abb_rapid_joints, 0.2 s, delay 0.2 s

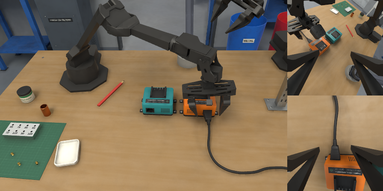R joints 55 43 54 1 77 -119, 385 -2 68, 5 10 -99, -10 -99 -11, 66. L joints 73 -13 107 -2 43 -160, 186 61 264, 21 -65 -73, -84 -51 21, 66. Camera 897 -180 617, -74 -3 -67, 2 100 -7
T_ROB_R: MoveAbsJ [54.8,43.0,53.8,1.0,76.6,-119.2], vmax, fine, tool0;
T_ROB_R: g_MoveTo 66.0;
T_ROB_L: MoveAbsJ [73.5,-13.3,107.3,-1.7,42.8,-159.9], vmax, fine, tool0;
T_ROB_L: g_MoveTo 66.0;

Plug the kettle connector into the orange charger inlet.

T_ROB_R: MoveAbsJ [54.2,27.3,72.0,2.3,61.7,-121.4], vmax, fine, tool0;
